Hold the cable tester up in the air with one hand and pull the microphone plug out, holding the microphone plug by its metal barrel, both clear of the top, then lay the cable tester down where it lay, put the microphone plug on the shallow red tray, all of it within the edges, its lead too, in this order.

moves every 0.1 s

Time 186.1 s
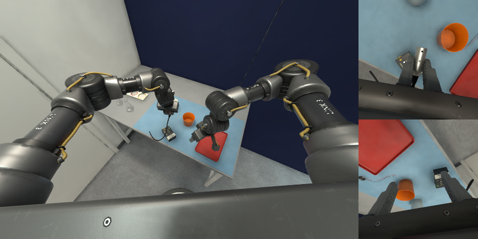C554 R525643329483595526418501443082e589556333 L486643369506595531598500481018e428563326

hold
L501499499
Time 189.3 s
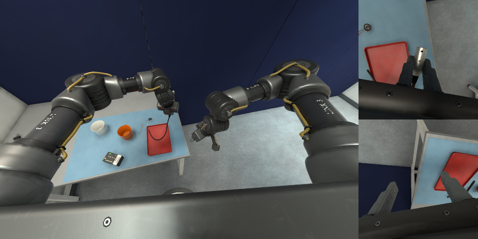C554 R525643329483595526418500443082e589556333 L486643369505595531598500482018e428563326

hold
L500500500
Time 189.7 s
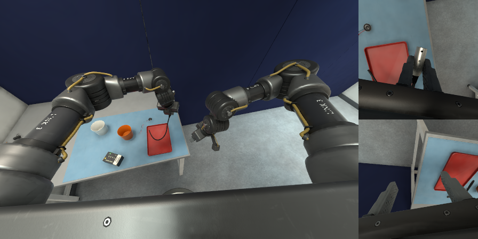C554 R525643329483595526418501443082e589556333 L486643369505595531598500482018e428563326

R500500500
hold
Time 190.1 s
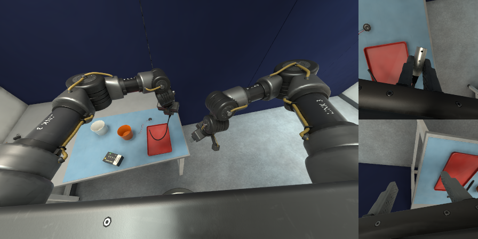C554 R525643329483595526418501443082e589556334 L486644369505595530598500482018e428564327

L500532499
L501541500
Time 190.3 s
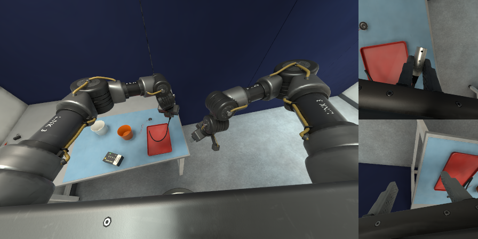C554 R525643329483595526418501443082e589556333 L486651369505595530598500482018e429567326

L501546499
L500548500
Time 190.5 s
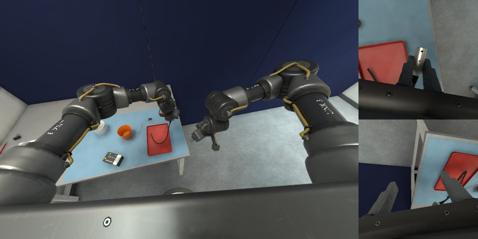C554 R525643329483595526418501443082e589556333 L487660369505595530598500482018e430572325

L500549499
L500548500
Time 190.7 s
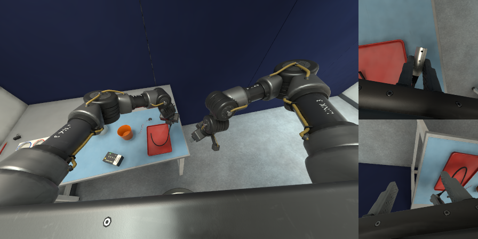C554 R525643329483595526418501443082e589556333 L487669369505595530598500482018e432578323

L498543500500499499500
L495535500500495500500
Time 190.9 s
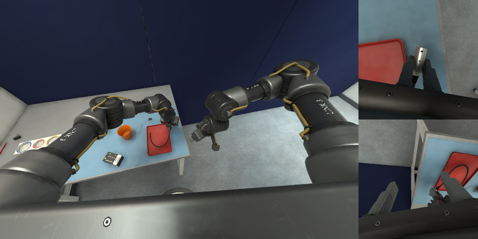C554 R525643329483595526418501443082e589556333 L486677369505595530599500483018e434583321

L491523499501490500500
L488512499501486500500
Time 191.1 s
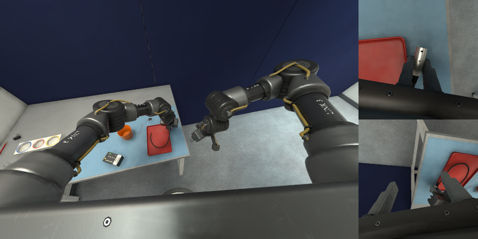C554 R525643329483595526418500443082e589556333 L484681369503595531600500490018e435587320

L486504499500484500500
L485502499500483500500
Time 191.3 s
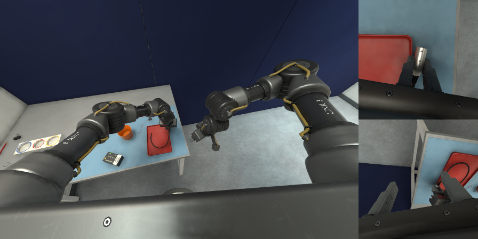C554 R525643329483595526418501443082e589556333 L482682369500595531600500501018e434588319

L485501499500483500500
L485502499500483500500
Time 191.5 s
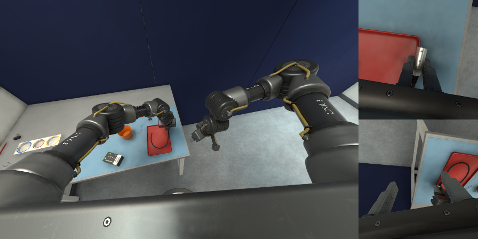C554 R525643329483595526418501443082e589556333 L479682369496595531599500512018e434589319

L486501499500483500500
L485501499500483500500
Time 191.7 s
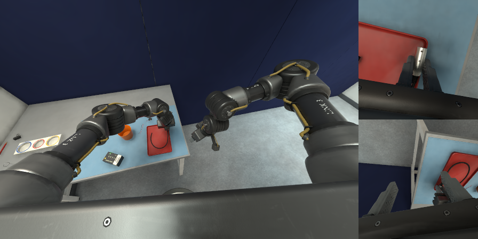C554 R525643329483595526418500443082e589556333 L476683368493595530597500523018e433590318

L485501499500483500500
L485501499500484501500
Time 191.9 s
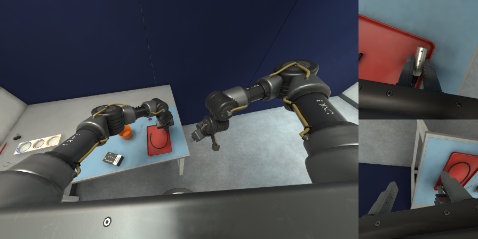C554 R525643329483595526418501443082e589556333 L473683368490595529594500534018e433590318

L488503499500486501500
L491506499500490500500
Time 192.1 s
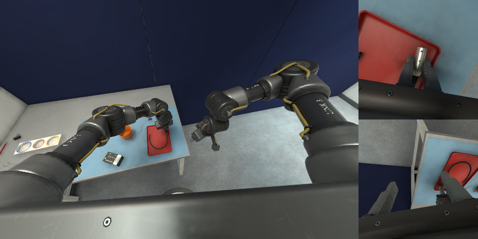C554 R525643329483595526418501443082e589556333 L471683368487595528591500542018e433591318

L495510500500493500500
L498512500
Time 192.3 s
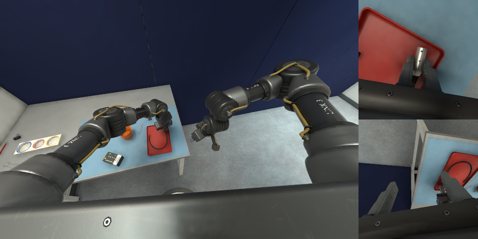C554 R525643329483595526418501443082e589556333 L470686368486595528589500546018e434592317

L500510500
hold
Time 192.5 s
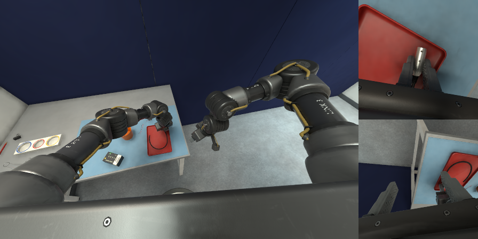C554 R525643329483595526418501443082e589556333 L470687368485595527589500546018e435593316

hold
hold
L500501500500500500514
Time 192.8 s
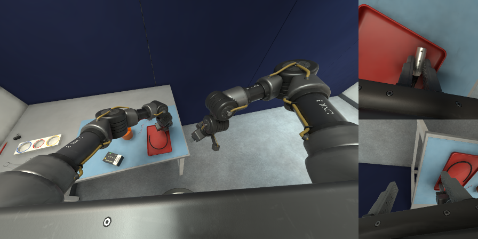C554 R525643329483595526418501443082e589556334 L470687368486595528589500546018e435594317

hold
hold
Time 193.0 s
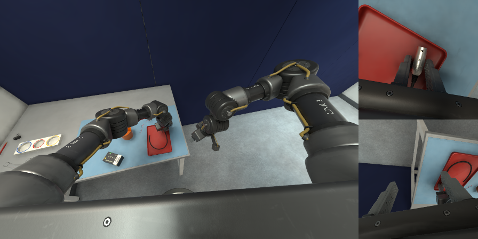C554 R525643329483595526418501443082e589556334 L470687368485595528589500546032e435594317

L500501500
L500494500
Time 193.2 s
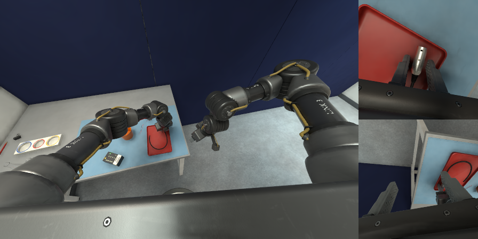C554 R525643329483595526418501443082e589556334 L470687368485595528589500546031e435594317

L500483500
L497468497500500500516
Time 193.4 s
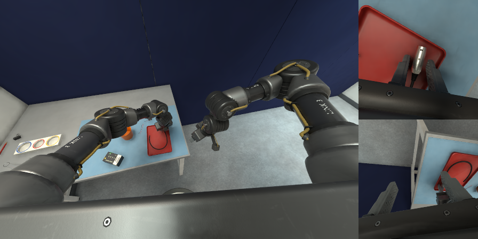C554 R525643329483595526418500443082e589556333 L470685368486595528589500546032e434592317

L493457491
L486452484500500500524e466474509
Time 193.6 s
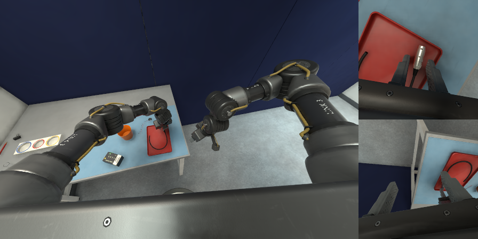C554 R524643329483595526418500443082e589556333 L469678367486595528589500546034e430589318

L479453477e463465511
L474457472499500500514e463457511
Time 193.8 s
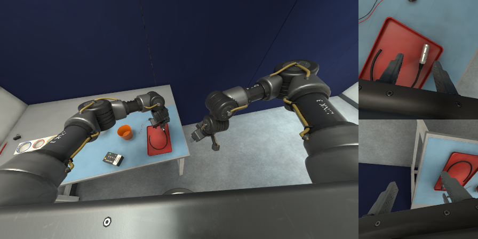C554 R525643329483595526418500443082e589556333 L466668363486595529589499546056e423583320

L473461469e468452510
L476467473499500500508e474455507
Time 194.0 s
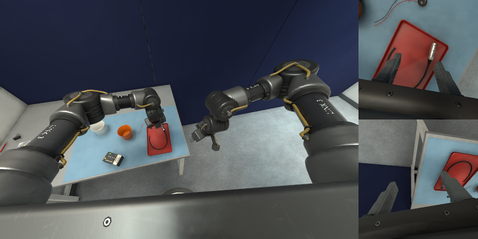C554 R525643329483595526418500443082e589556333 L461661357486595528589499546063e416575322

L480474478e482461505
L487483485e490473503
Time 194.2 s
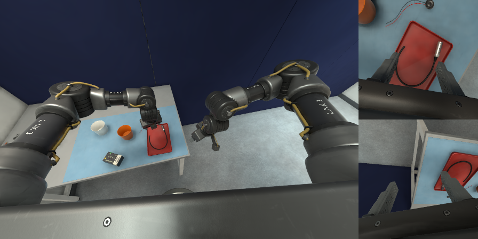C554 R525643329483595526418500443082e589557334 L457655353487595529589499545071e412567323

hold
L498498498
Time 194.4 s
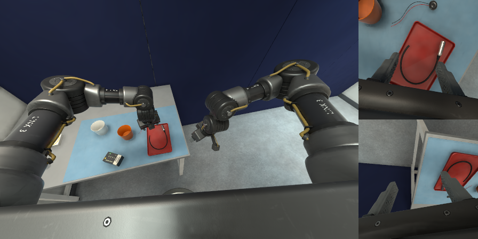C554 R525643329483595526418501443082e589556334 L456653351486595528589499546071e411564324

hold
hold
